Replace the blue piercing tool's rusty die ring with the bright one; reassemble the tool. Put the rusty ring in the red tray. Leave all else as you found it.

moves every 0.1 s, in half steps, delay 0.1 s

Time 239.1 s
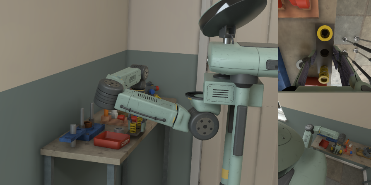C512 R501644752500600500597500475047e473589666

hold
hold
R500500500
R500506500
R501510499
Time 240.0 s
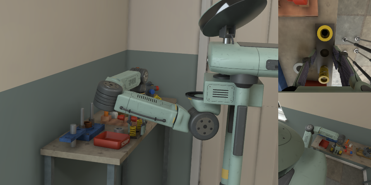C512 R501647752500600500597500474047e473591666

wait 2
R500504500500500500512
R500502500
hold
R500494500
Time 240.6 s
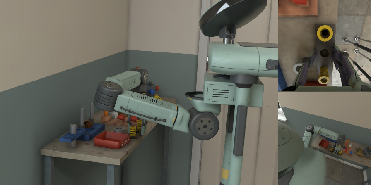C512 R501647752500600500597500475053e473591666

R499482499
R494468497
R476448496500494500500
R453434493500488500496
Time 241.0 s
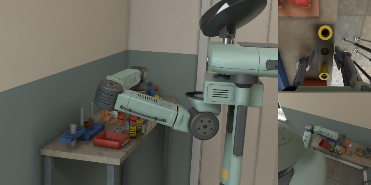C512 R500644751500600500597500475060e473590665

R426442489500484500500
R405462488500482500500
R395476487500480500500
R394482485500480500500
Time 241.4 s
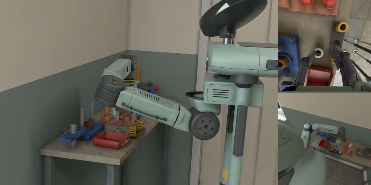C512 R485632749500600500599500485056e475585661

R391482485500482500500
R391486485499482501500
R392496487500480503500
R401512487500480503500
